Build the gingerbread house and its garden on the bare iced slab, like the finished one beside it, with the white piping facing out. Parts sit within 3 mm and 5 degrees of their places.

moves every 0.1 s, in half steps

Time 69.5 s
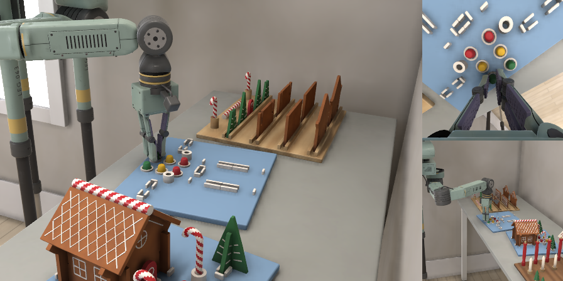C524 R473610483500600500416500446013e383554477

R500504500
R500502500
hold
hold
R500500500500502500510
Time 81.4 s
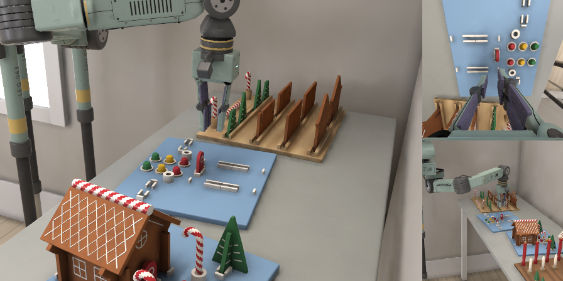C524 R505590480499600500405499531020e416540472

R556488584500506500500e570492504
R556492584500504500500e568490507
R557492587501504498500
R556492584501506498500
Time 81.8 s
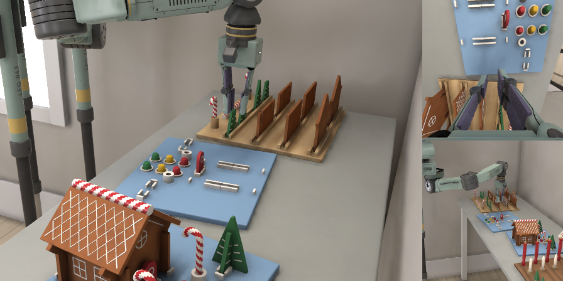C524 R517588499499600500406499535020e432537474

R556494584501506498500
R555494583500504500500
R556494584500504500500
R555500583501504498500
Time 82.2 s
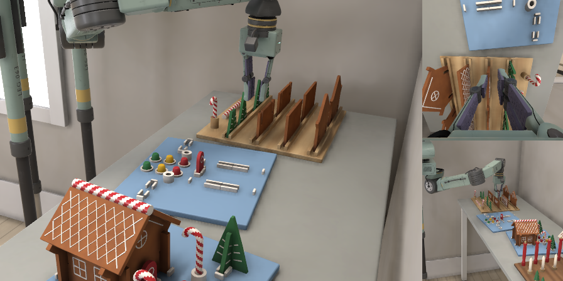C524 R528586515499600500407499538020e449534479

R544512564500504497500e557506524
R530524546
R516526522
R507522508
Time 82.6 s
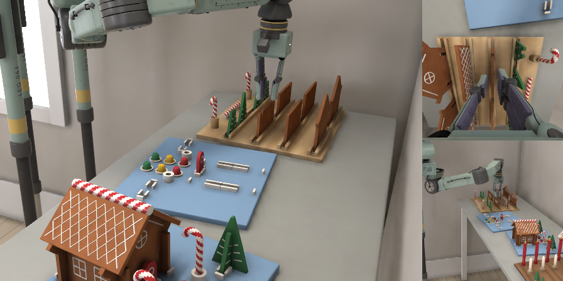C524 R537590528500600499408500540020e459535484

R502514501
R498508499
R498504499
hold
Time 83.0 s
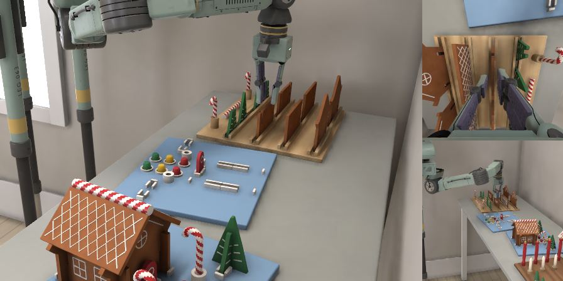C524 R537593528500600500408500540020e459536483

hold
hold
R500512500
R500526500
R500536500
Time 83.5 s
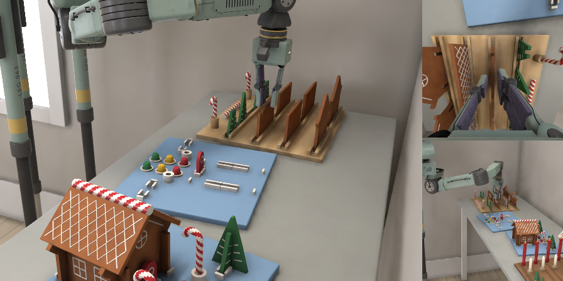C524 R537595528500600500408500540020e459537483

R500538500
R500530500
R500520500
R500512500
